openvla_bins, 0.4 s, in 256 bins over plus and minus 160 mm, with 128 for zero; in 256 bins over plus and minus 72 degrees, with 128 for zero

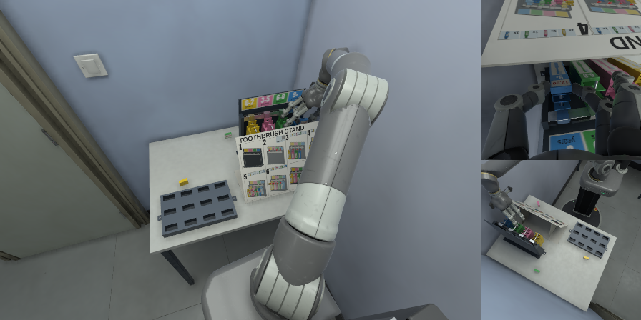R 294 -188 953, -15 57 81, -97 7 -22, 36, tips 0 -30 176, 30 100 174, 0 29 178, -30 94 176. Base. Head -23 49. Camera 819, 0 -66 -75

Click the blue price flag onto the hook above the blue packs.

127 125 130 128 128 128 36 128 128 128 128 128 128 128 128 128 128 128 128 128 128 128 128 128
